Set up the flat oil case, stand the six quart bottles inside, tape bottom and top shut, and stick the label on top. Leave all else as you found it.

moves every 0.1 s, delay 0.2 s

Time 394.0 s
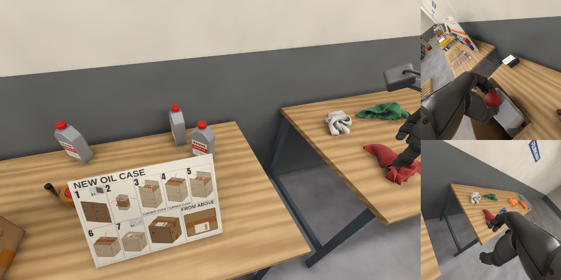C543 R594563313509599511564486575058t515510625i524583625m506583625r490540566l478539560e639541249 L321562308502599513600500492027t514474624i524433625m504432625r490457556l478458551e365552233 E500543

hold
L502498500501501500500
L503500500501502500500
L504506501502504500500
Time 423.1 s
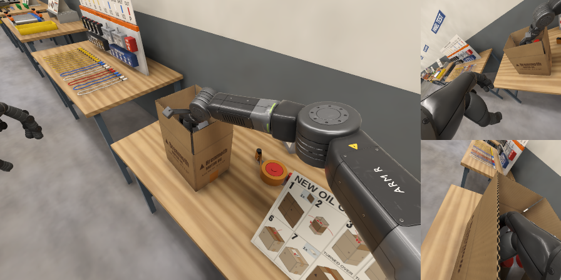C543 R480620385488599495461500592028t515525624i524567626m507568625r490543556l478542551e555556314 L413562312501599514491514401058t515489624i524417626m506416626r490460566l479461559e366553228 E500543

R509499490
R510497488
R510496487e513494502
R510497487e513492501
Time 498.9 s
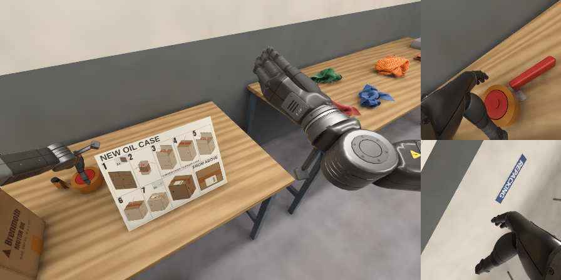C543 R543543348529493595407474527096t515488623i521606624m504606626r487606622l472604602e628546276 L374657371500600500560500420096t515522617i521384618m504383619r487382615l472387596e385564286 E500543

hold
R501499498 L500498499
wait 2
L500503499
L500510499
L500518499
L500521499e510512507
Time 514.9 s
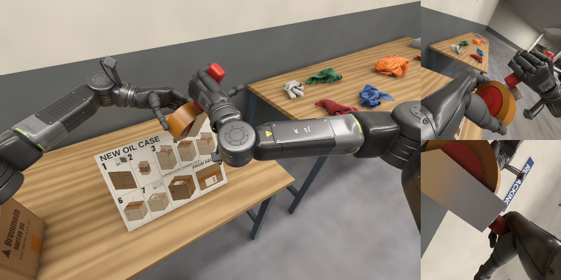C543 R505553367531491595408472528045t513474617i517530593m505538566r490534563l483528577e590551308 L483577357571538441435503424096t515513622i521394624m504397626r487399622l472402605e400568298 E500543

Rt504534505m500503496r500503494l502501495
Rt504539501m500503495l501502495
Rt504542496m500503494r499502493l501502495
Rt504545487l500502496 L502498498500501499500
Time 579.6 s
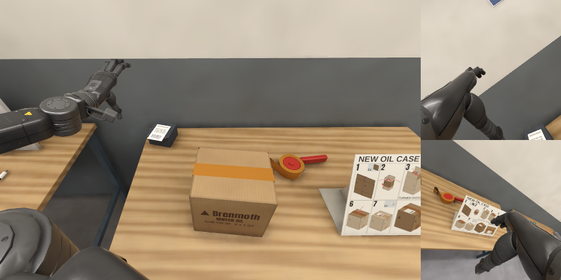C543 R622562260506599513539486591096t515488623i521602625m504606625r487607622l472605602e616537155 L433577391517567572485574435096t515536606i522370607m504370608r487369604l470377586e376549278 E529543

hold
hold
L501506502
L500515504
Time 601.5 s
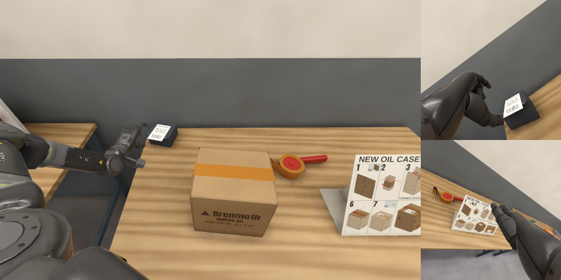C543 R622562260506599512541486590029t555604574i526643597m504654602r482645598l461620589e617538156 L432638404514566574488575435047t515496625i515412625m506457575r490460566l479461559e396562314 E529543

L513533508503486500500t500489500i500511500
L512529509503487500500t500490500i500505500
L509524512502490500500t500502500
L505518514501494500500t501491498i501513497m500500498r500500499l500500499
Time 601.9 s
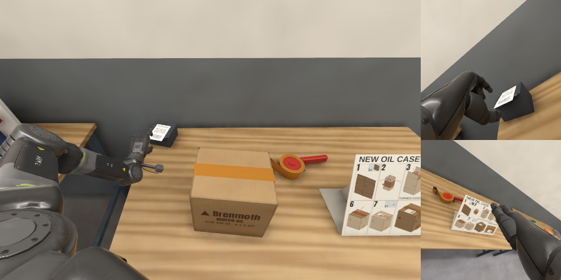C543 R622562260506599512541486590029t555604574i526643597m504654602r482645598l461620589e617538156 L436650407501563578499578437027t515484625i515426626m506457575r490460566l479461559e407573321 E529543

L502511513501497500500t500499500i500502500m500499500r500500501l500500501
L500506510t500496500r500500501l500500501
Lt500489498i500508498m500500499r500500499l500500499
Lt499499500i499499500m501500500r501500500l500500499
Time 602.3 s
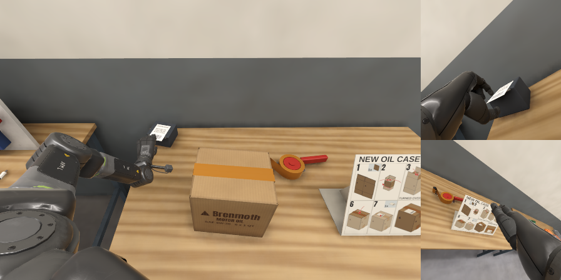C543 R622562260506599512541486590029t555604574i526643597m504654602r482645598l461620589e617538156 L438656412495561579504579439020t516479624i516432625m506457574r490460566l479461560e416582324 E529543

Lm500500501r501500500
Lt500505501m500500501r500500501l501500501
hold
L500501503t500495500i500504500
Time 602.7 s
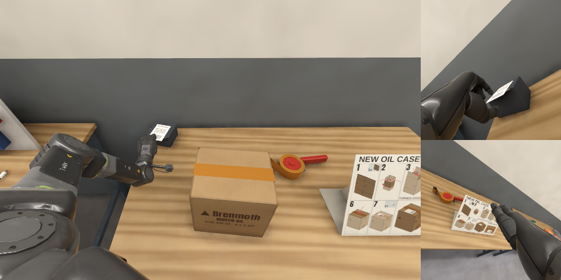C543 R622562260506599512541486590029t555604574i526643597m504654602r482645598l461620589e617538156 L438657413495561579504579439019t515477624i515430625m506456574r491460566l478461559e417583324 E529543

L500502508
L500503513499500500500t500495500i500505500
L499503517t500496500i500505500
L499502518t500496500i500505500
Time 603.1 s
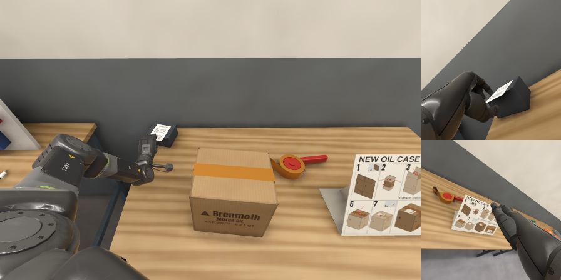C543 R622562260506599512541486590029t555604574i526643597m504654602r482645598l461620589e617538156 L438657415495561579504579439014t515473624i515433625m506457574r490460566l479461560e418584325 E529543

L499501516t500496500i501505500
L499500511t500496500i501505500
L500500506t500496500i501505500
Lt500496500i500505500
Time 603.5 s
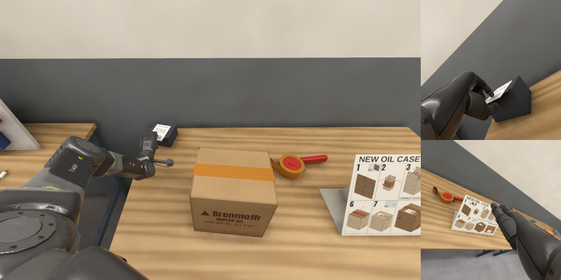C543 R622562260506599512541487590029t555604574i526643597m504654602r482645598l461620589e617538156 L437658421495562578504578438006t515469624i516439625m506457574r490460566l479461560e422586325 E529543

Lt500496500i500505500
Lt500496500i499500500
Lt500496500i500499499
Lt501492497i502511496r500500499l500500499
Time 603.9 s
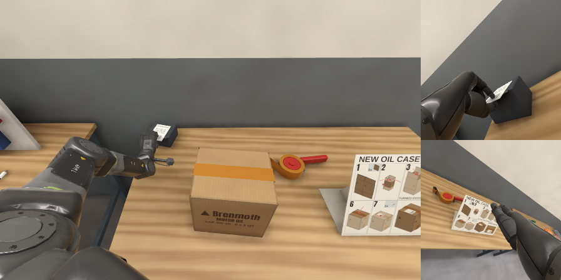C543 R622562260506599512541486590029t555604574i526643597m504654602r482645598l461620589e617538156 L437658422495562578504579438000t515464624i516443626m506457574r490460566l479461560e423587326 E529543

Lt502477490i505528488m500500497r500500497l500500498
Lt505465480i509540476l500500497
Lt505465478i509542471m500500497r500500497
L500503497t505468480m500500497r500500497l501499497
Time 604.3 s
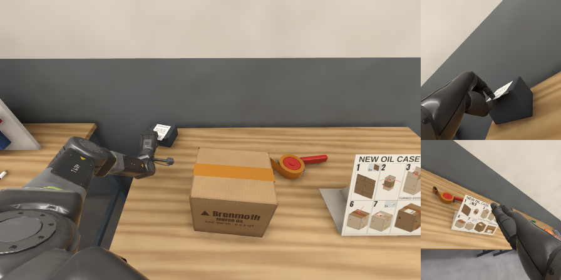C543 R622562260506599512541486590029t555604574i526643597m504654602r482645598l461620589e617538156 L437657422495561579505579439000t516457622i517445625m506457573r490460564l479461558e423587326 E529543

L500502495m500500497r500500497
L501500492m500500497r500500497l501499498
L501498488i509541471m500500497r500500497l500500498e492491501
L502493484
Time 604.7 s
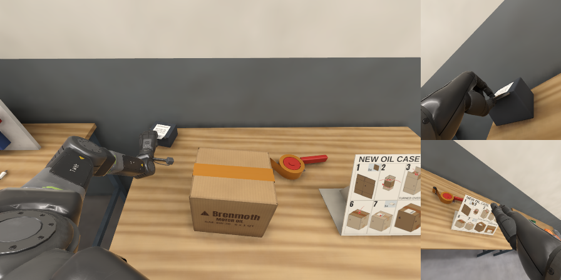C543 R622562260506599512541487590029t555604574i526643597m504654602r482645598l461620589e617538156 L437657422495561579505579439000t516456622i517446625m506456569r490460561l479460555e423586325 E529543

L501488485499500501500i509539473m500500497r500499497l500500498
L501480488
L500470492i509539472m500500497l500499498
L500463494
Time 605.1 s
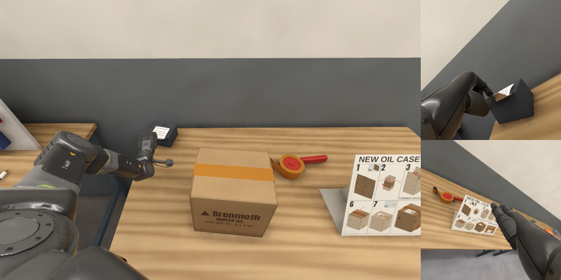C543 R622562260506599512541486590029t555604574i526643597m504654602r482645598l461620589e617538156 L438654417494562579504579438000t514454621i517447625m506456565r490460558l479460553e419582326 E529543

L501460493t507471482m500499498r499499499l500499499
L501463493
L501468494
L501478496r500498500e489485496
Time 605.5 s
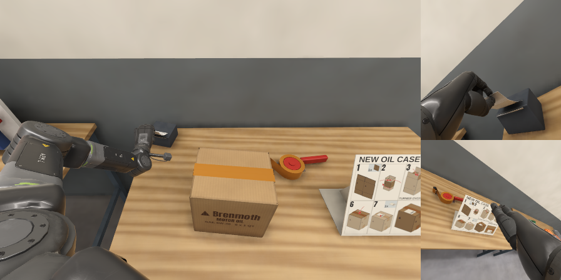C543 R622562260506599512541487590029t555604574i526643597m504654602r482645598l461620589e617538156 L438641414494562578504579438000t514454621i517447624m506456563r490459556l478459551e409573323 E529543

L501488499
hold
hold
hold
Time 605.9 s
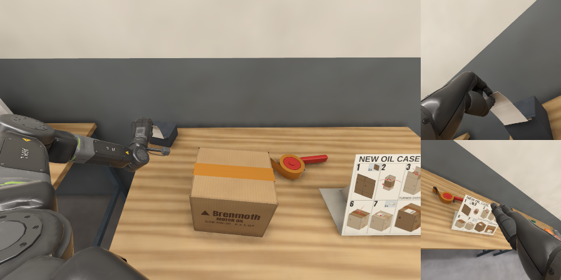C543 R622562260506599512541487590029t555604574i526643597m504654602r482645598l461620589e617538156 L438633413494562578504579438000t514454621i517447624m506455563r490457556l478459551e404567322 E529543

hold
hold
R496503504500498500500 L504494496500502500500t508471483i509540472r500500499
R490508509500496500500 L508487492500505499500
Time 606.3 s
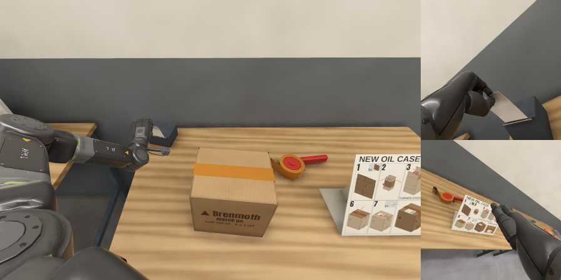C543 R622562260506599512541486590029t555604574i526643597m504654602r482645598l461620589e617538156 L438633413494562578504579438000t514454621i517447624m506455563r490457556l478459551e404567321 E529543

R481515518499492500500 L515474484501509499500
R473521524499490500500 L521466478501512499500
R468524529499487500500 L526458473502514499500
R466525529499487500500 L528457472502516499500
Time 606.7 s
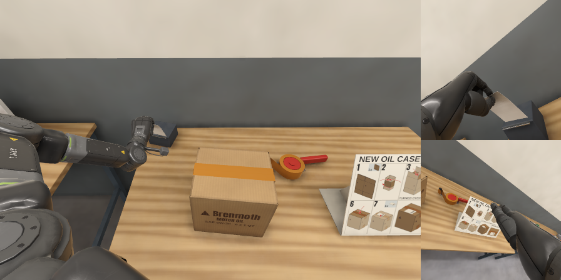C543 R617566264505599512535487593029t555604574i526643597m504654602r482645598l461620589e620540159 L442627409501561579500579439000t514454621i517447625m506455563r490457556l478459551e401564319 E529543

R465525529498487500500 L528455472502516499500
R463526529498487500500 L528456471502516499500
R462526530498486500500e514537555 L529455471502517499500t509471482i510540471
R462525530499486500500 L529456471501517499500
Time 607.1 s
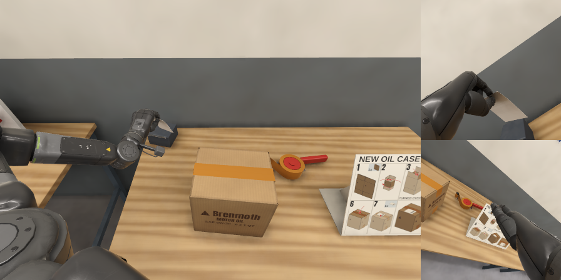C543 R604575275503599511519489598029t555604574i526643597m504654602r482645598l461620589e630552176 L453611398517560578489580441000t514454621i517447625m506455563r490457556l478459551e391557310 E529543

R461524529499486500500 L529455471501517499500
R460525527498486500500 L529456471502516498500
R459525526498486500500 L530457470502516498500
R459525526499486501500 L531460468502516498500
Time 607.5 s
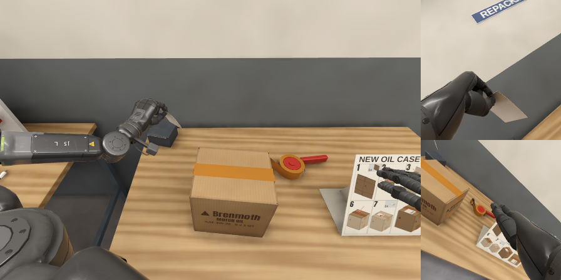C543 R589585286501600509500491600029t555604574i526643597m504654602r482645598l461620589e634566196 L464594387534558574478581446000t514454621i517447624m506455563r490457556l478459551e385552300 E529543

R460524524499487501500 L533466466501517499500
R462523521499488500500 L536474463501517499500
R470518516499490500500 L539483461502517499500
R480512511500493500500 L541491459502516498500t510472483
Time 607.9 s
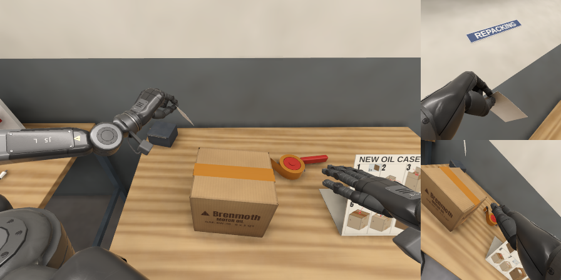C543 R573595296499600506483494598029t555604574i526643597m504654602r482645598l461620589e631577215 L477580374550556566469583454000t514454621i517447624m506455563r490457556l478459551e381550294 E529543

R490505505 L542497458502516499500
L543499457501516499500
L541499457501516499500
L541499457502516499500
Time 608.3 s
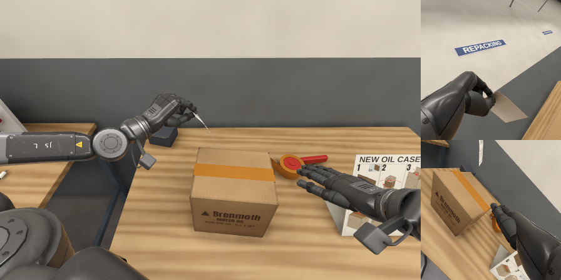C543 R566599300499600506475494597029t555604574i526643597m504654602r482645598l461620589e627582224 L492577358563554556461584463000t515454621i517447624m506455563r490457556l478459551e382550295 E529543

L539501458502516499500
L539505458502516499500
L537511460501516499500e520510529
L533516462501515499500e524510529
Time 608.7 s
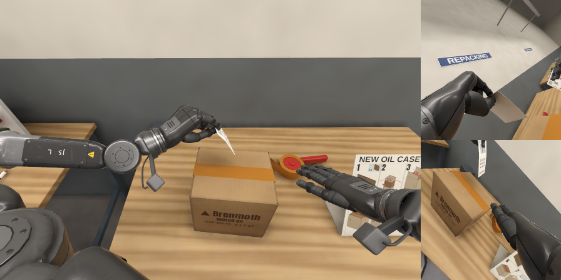C543 R565599300499600506475494597029t555604574i526643597m504654602r482645598l461620589e627582225 L508577342574552543456586474000t515454621i517447624m506455563r490457556l478459551e386552303 E529543

L526517470501512499500
L517514480501508499500
L509508489500504500500
L503502495500502500500
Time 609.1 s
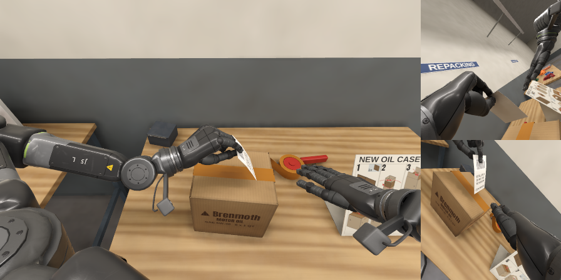C543 R565599299499600506475494597029t555604574i526643597m504654602r482645598l461620589e627582224 L519583328581550530453587483000t515454621i517447624m506455563r490457556l478459551e394556313 E529543

hold
L500499500
hold
hold
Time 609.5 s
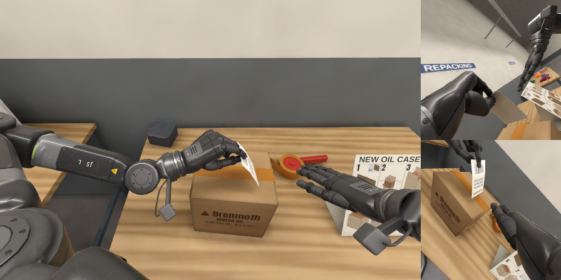C543 R565599299499600506475494597029t555604574i526643597m504654602r482645598l461620589e627582224 L521585326582550528453587484000t515454621i517447625m506455563r490457556l478459551e396558315 E529543

hold
L501499499
R501499498
hold
L500499499
hold
R500500500 Lt510473484
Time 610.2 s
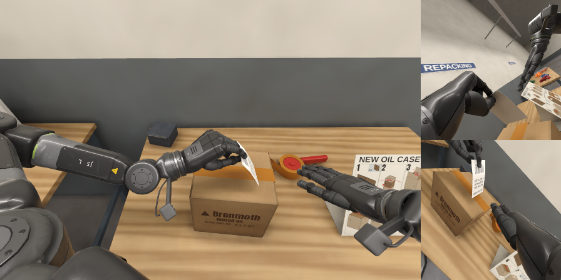C543 R566599299499600506475494597029t555604574i526643597m504654602r482645598l461620589e627582224 L521585326582550528453587484000t515454621i517447625m506455563r490457556l478459551e396558315 E529543

R497501500 L500501499
R492504500 L499505498500501500500
R486508501 L497509498500503500500
R480512502 L495514498500504500500
R476514502499500500500 L494516498500505501500
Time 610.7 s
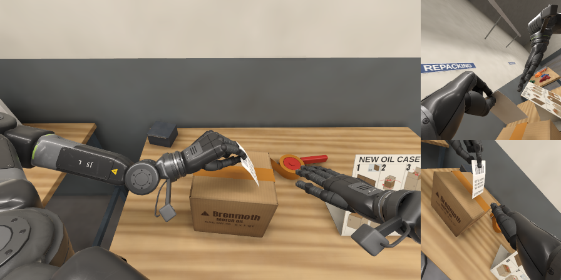C543 R564600299499600506475494597029t555604574i526643597m504654602r482645598l461620589e627583225 L520585326582550527453587484000t515455621i517447624m506455563r490457556l478459551e396558315 E529543

R474514502 L494518498500505501500
R475513501 L493518499500504500500
R478510501 L492518499
R480508501 L490518499500501500500
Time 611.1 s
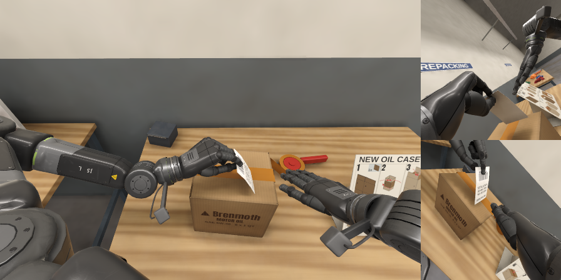C543 R556605300499600505475495597029t555604574i526643597m504654602r482645598l461620589e622587231 L518591325584550522451586487000t515455621i517447624m506455563r490457556l478459551e395558314 E529543

R481506501 L489518500
R480507501 L488519500
R480508501 L488518501
R480509501 L489519500
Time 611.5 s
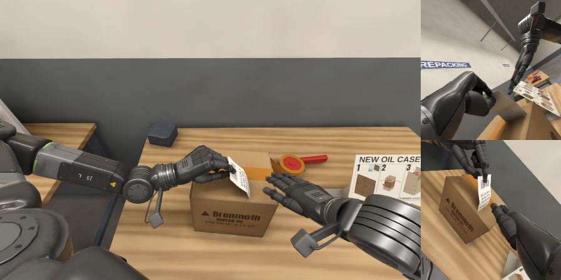C543 R548609301499600505475495597029t555604574i526643597m504654602r482645598l461620589e618592237 L514599325584550521451587488000t516455621i517447625m506455563r490457556l478459551e394559313 E529543

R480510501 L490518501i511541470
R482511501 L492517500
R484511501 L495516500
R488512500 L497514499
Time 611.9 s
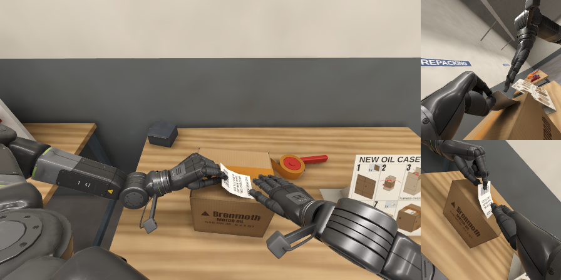C543 R540612301499600505475495597029t555604574i526643597m504654602r482645598l461620589e612595242 L510606325584550521452587488000t516455621i517447625m506455563r490457556l478459551e394560312 E529543

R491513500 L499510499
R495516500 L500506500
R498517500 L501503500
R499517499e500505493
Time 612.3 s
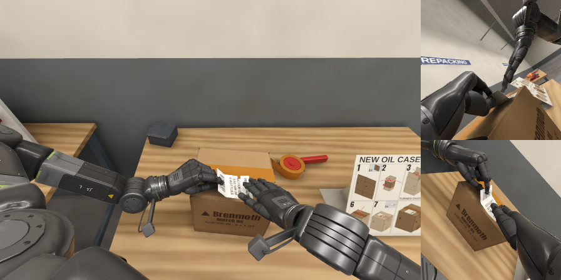C543 R535617302499600505475495597029t555604574i526643597m504654602r482645598l461620589e608599244 L508612325584550521452587488000t516455621i517447625m506455563r490457556l478459551e395562313 E529543

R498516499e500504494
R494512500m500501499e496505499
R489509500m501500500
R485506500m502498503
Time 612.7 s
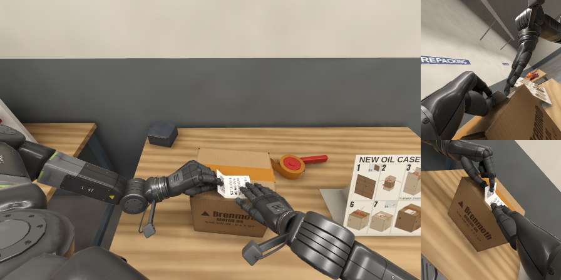C543 R533623302499600505475494597030t555604574i526643597m504656599r482645598l461620589e608601241 L508613326584550521451586488000t516455621i517447624m506455563r490457556l478459551e395563313 E529543

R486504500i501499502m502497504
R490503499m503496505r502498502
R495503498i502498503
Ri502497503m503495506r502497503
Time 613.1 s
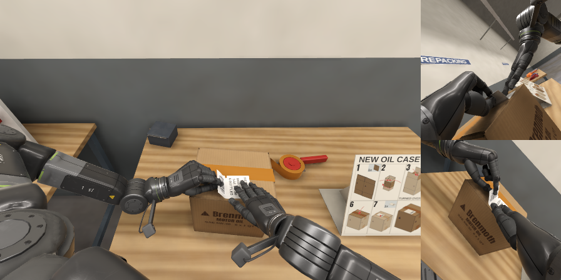C543 R529625303498600508476492597032t555604574i526645595m503658596r481646596l461620589e604604243 L508613326584550521451586488000t516455621i517447624m506455563r490457556l478459551e395563313 E529543

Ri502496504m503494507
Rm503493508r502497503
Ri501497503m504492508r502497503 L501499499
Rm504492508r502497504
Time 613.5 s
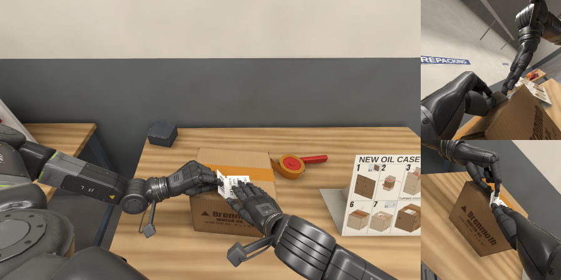C543 R528625303498600508476492597032t555604574i527645596m503657597r482646596l461620589e603604244 L508613326584550521451586488000t516455621i517447624m506455563r490457556l478459551e395563313 E529543

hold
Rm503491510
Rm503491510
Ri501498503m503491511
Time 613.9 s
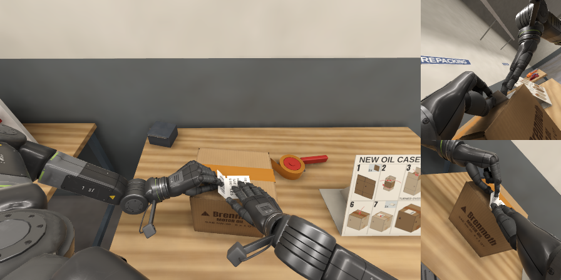C543 R528624303498600508476492597030t555604574i527644596m504655598r482645597l461620589e603604244 L508613326584550521451587488000t516455621i517447624m506455563r490457556l478459551e396563313 E529543

Rm503490511 Li511540470
R500505497m503491510 Lt509474483i511539470
Ri501498501m503490511 Lt509476485i510537472
Ri501499501m503490511 Lt504489494i504518491
Ri500498501m503489511 L500498499t500503499i500496501
Rm503489512r500499502 L499497499t500504499i500494502
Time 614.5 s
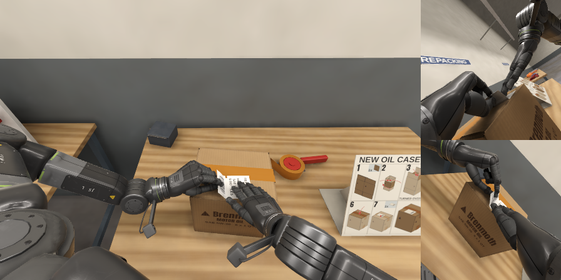C543 R528624303498600509476491597030t555604574i527643597m504655600r483644598l461620588e603604244 L508613326584550521451587488000t516456621i517448624m506455563r490457556l478459551e396563313 E529543

Rm503488512 Lt500504499i500493502
Rr500499501 Li499494501
Ri500500501 Lt501500500i499495500
Rm503488512 Lt501506502i499492501m500500502r500501502l501502502
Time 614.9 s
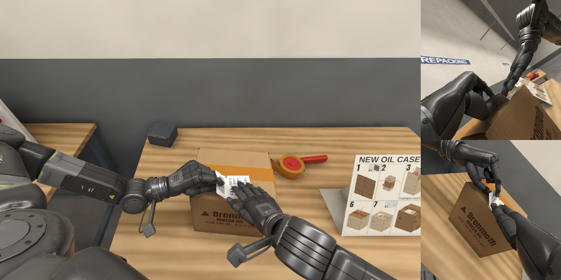C543 R528624303498600509476491597030t555604574i527642597m504655600r483645598l461621588e603604244 L508612326584550521451587488000t515462621i517443626m506455563r490457556l478459551e395563313 E529543

Ri500500501m503488512 Lt501508503i499492501m500501507r500502506l500502505
Rm503487512 Lt500509504m500501505r500501504l500501504
Ri499499501r500501499 Lt501508503m500502505r500501503l500500503
Rm503487512r500501498 Lt501508503m500502504r500502504
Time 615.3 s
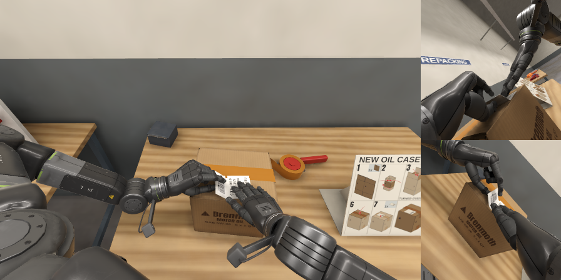C543 R528624304498600509476491597029t555604574i527643598m504654601r483643600l461621588e603604244 L508612326584550521452587488006t515466622i516435626m507456565r490458558l479460553e395562313 E529543

Ri499500500m503487513 Li500499500l500500502
Rr501500498 L503500500m500500502r500501503
Rr501501497 L503500500t502505502m500499502r500500502l500500502
Ri500500499r501501497
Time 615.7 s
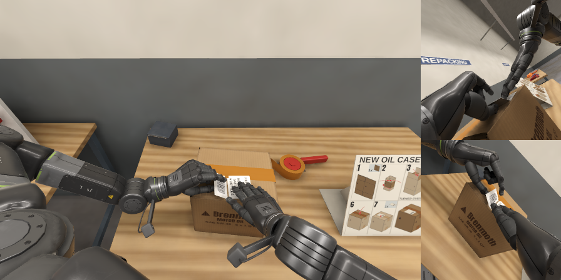C543 R528624304498600509476491597029t555604574i526643598m504654601r482644599l461621588e603604244 L508612326584550521452587488011t514471625i515432627m507458571r490461564l478461556e395562313 E529543

Rr500502496 L502500500t502504501r500499501l501500502
Rr500503495 Lm500499501
Rm503486514r500503494 L502500500t502503500
Rr500504493 L499499500t502502500
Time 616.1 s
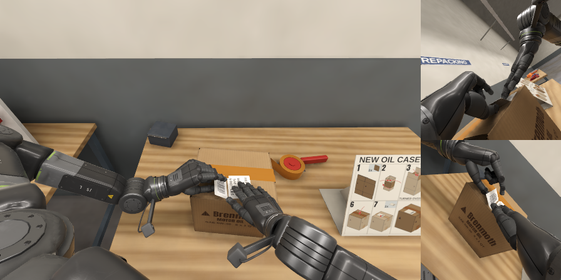C543 R528624304498600509476491597029t555604574i526643597m504654601r482644599l461621588e603604244 L508612326584550521452587488013t515472626i515431627m507457573r490460566l478461558e395562313 E529543

Rr500504492 L495499500499499500500
Rr500504494 L487498500499496501500t501501500
Rr500499500 L480497501500493502500
R499505497r500497505 L473495504500491502500t499499499
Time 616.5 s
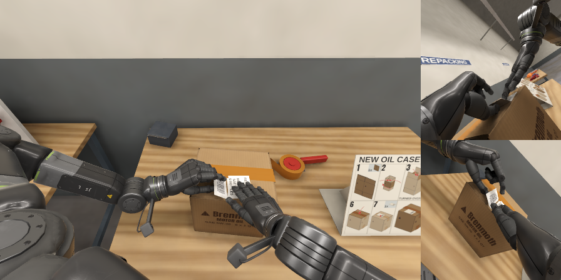C543 R528624303498600509475491597030t555604574i526643597m504655601r482647595l461621588e603604244 L507611326584550521451587488014t516473625i515431627m507457574r490460566l479461559e394562312 E529543

R498505498m503485515 L470494508499489502500t499497499
R495506498r500498503l499502497 L467492516498485503500
R492506498m504485514 L465490525498482504500
R489506498m505486513 L464489530498480504500t499499500
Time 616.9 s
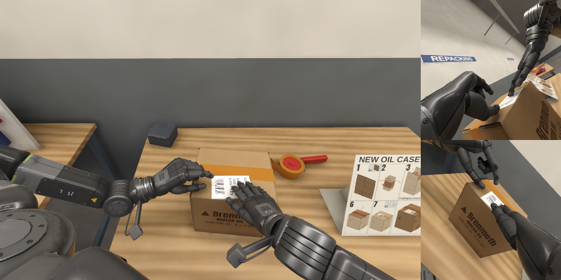C543 R527624304498600509476491597029t555604574i526643597m503654601r482646596l461621588e603604244 L497610328580552529451585482014t516472625i515431627m507457574r490460566l479461559e388557305 E529543

R487506499 L465489532498480504500
R484506499m508485513l500502497 L466490531498480503500
R481507500m508486513 L467490530498481503500
R478507500m509486512 L468490529497482503500e492491478
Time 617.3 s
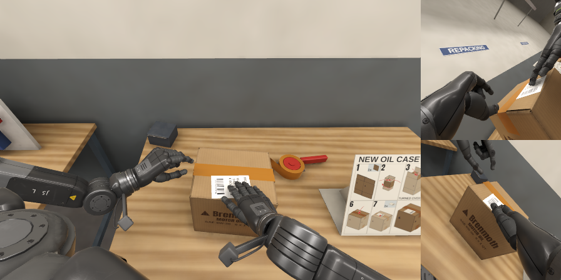C543 R524624304498600510476490597029t555604574i526643597m501653602r483645598l460621588e600605247 L483607339568557546453582467012t515471625i515431627m507457574r490460566l479461559e382550295 E529543

R477507500 L469489529497482503500e493493479
R478506499m510487512 L471490528497483503500e494494482
R480504499m509486513 L473492525497484503500e497496487
R485497499 L480494519498488502500
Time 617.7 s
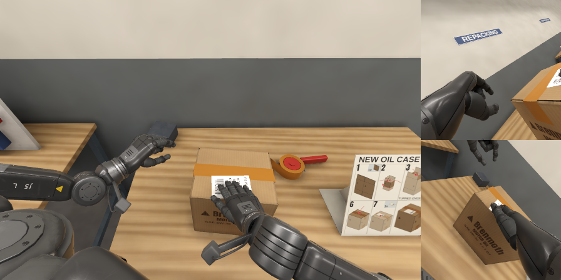C543 R516624305498599510477490597028t555604574i526643597m502652603r483645598l461621588e593607251 L470603351553561559460579454012t515471625i515431627m507457574r490460566l479461559e379546286 E529543

R491488500m507487512 L489495512499492501500
R499477499 L496497505
R507466499m504490508
R514455499m498502498e508469523
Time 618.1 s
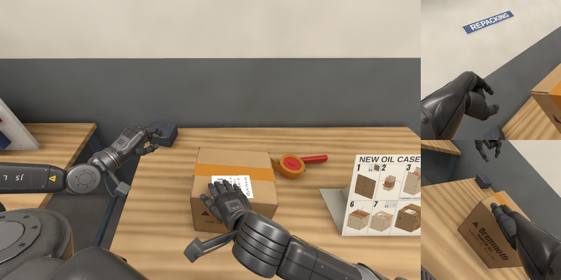C543 R510622305498600508476492597026t555604574i526643597m508647608r483645598l461621588e588606256 L461601358541564564466577445012t515471625i515431627m507457574r490460566l479461559e378544282 E529543

R518447499m494511490e520451529
R519448499m494512489e525443527
R516458498m496508492e521449520 L502500500
R510473498m498504496e513467511
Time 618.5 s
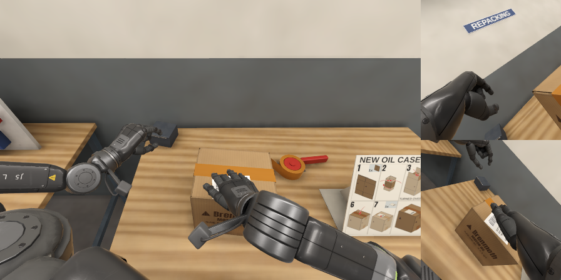C543 R514606304499600505475494597025t555604574i526643597m509644610r483645598l461621588e591596263 L461601358540564565467577445012t515471625i515431627m507457574r490460566l479461559e378544282 E529543

R505487499e506484505
hold
hold
hold
